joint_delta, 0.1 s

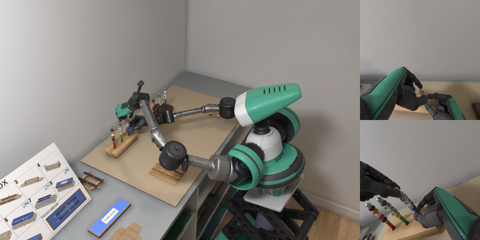R joints 108 -7 -93 50 45 -21 126, 722 265 78, 17 92 -36, 98 -18 1, 0, tips 17 36 124, 17 55 125, 7 45 63, -10 43 56, -22 42 51. L joints 135 46 -98 73 82 -71 70, 719 273 171, 22 -34 -92, -83 -56 1, 9, tips 15 -29 125, 15 -64 125, 6 -43 74, -10 -40 66, -22 -39 60. Torso joints 123. Base. Camera -314 1120 1092, 51 -63 -58, -78 -63 1

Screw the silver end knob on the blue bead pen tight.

Rt502517494i502485494m500500500r500500500l500500500 L531416442490408364803499t500500500i500500500m500500500r500500500l500500500 B500500500
